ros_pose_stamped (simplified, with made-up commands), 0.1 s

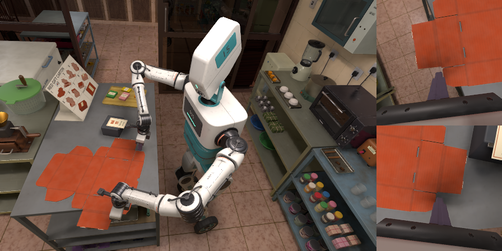R 380 -183 14, 15 -8 -98, -46 -89 0, 0. L 572 186 15, 15 -8 -98, -46 -89 0, 0. Base. Camera 502 643 1073, -33 -62 -71, -92 38 9
right_pose: {position: {x: 0.3797, y: -0.1828, z: 0.0145}, orientation: {x: 0.968, y: -0.236, z: 0.085, w: 0.019}}
right_gripper: {position: 0.0000}
left_pose: {position: {x: 0.5717, y: 0.1858, z: 0.0147}, orientation: {x: 0.968, y: -0.237, z: 0.085, w: 0.020}}
left_gripper: {position: 0.0000}
base: {forward: 0.0000, left: 0.0000, turn_left: 0.000}

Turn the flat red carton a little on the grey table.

right_pose: {position: {x: 0.3838, y: -0.1790, z: 0.0145}, orientation: {x: 0.969, y: -0.231, z: 0.085, w: 0.019}}
right_gripper: {position: 0.0003}
left_pose: {position: {x: 0.5675, y: 0.1810, z: 0.0147}, orientation: {x: 0.969, y: -0.233, z: 0.085, w: 0.020}}
base: {forward: -0.0001, left: 0.0000, turn_left: 0.000}
